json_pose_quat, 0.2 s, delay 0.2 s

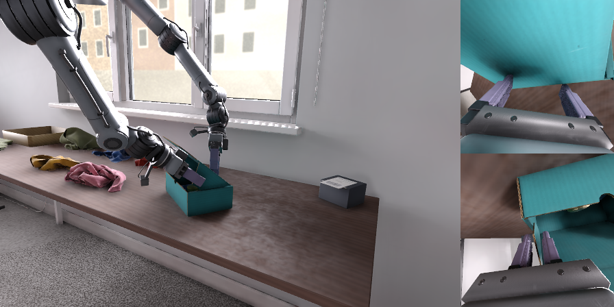R 401 -129 114, 73 32 -60, -39 92 2, 24. L 458 27 100, -5 -46 -89, 9 88 -46, 94. Base. Camera 421 -933 387, 9 97 -23, 100 -9 4
{"right": {"position": [0.401, -0.129, 0.114], "rotation": [0.436, -0.172, 0.878, 0.099], "gripper": 0.024}, "left": {"position": [0.458, 0.027, 0.100], "rotation": [0.013, -0.050, -0.970, 0.239], "gripper": 0.094}, "base": [0.000, 0.000, 0.000]}

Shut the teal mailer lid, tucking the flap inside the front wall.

{"right": {"position": [0.387, -0.175, 0.140], "rotation": [0.433, -0.253, 0.863, 0.056]}, "left": {"position": [0.456, 0.027, 0.098], "rotation": [0.014, -0.051, -0.970, 0.235]}}
